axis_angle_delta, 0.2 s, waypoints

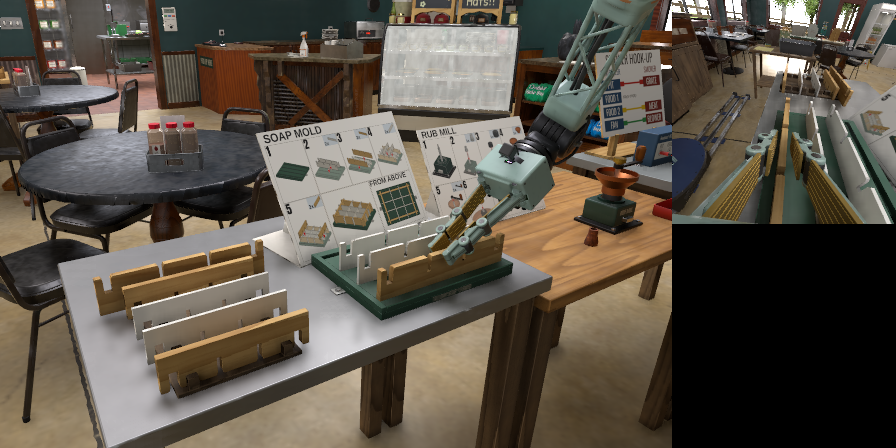R 761 -168 92, 0 82 -57, 100 0 0, 26. Base. Camera 117 481 510, 78 -49 -38, -52 -85 1

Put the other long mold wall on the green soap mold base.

position: 0.0 0.0 0.9
